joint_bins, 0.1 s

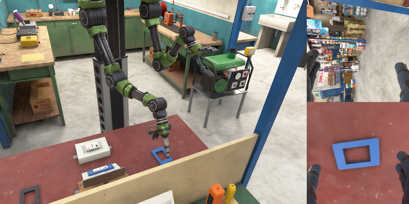R joints -3 25 69 -15 -56 -157, 684 -211 85, -1 0 -100, -96 28 1, 126, tips 0 -75 146, 12 74 146, -12 74 147. L joints 0 16 135 0 -115 0, 622 220 450, 97 0 -26, -26 0 -97, 126, tips 0 75 145, 12 -74 147, -12 -74 147. Torso joints 769. Base. Camera 1279 -858 921, -61 59 -54, 67 74 4

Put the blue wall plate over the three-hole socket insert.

128 128 126 128 130 128 255 128 128 128 128 128 128 128 128 128 128 128 128 128 128 128 255 128 128 128 128 128 128 128 128 128 128 128 128 128
